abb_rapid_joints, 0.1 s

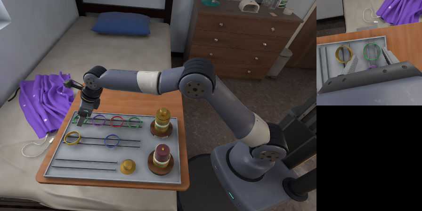R joints 33 60 39 11 56 154, 685 -365 56, 44 -11 -89, -20 -98 2, 75. Torso joints 383. Base. Camera 566 165 644, -27 -62 -74, -94 33 7
MoveAbsJ [33.0,59.7,39.2,10.7,55.8,154.1], vmax, fine, tool0;
g_MoveTo 75.1;
Set_torso [382.7];
Set_base [0.0,0.0,0.0];

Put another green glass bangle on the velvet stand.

MoveAbsJ [33.3,62.2,35.0,10.5,56.9,154.6], vmax, fine, tool0;
Set_base [0.2,0.1,0.0];
